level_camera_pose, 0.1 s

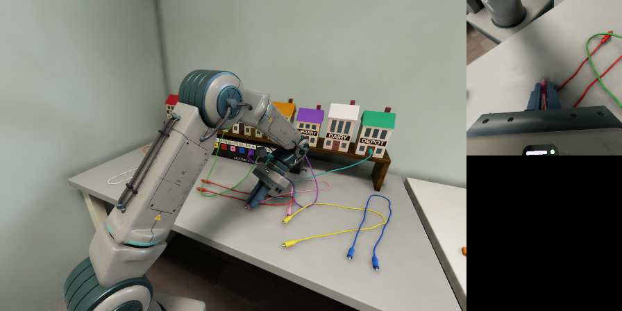R 64 412 528, -57 77 -30, -46 0 89, 10. Base. Camera 430, 0 43 90, 100 -1 0
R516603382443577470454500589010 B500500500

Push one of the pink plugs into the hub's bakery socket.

R516602382443577471455500589000
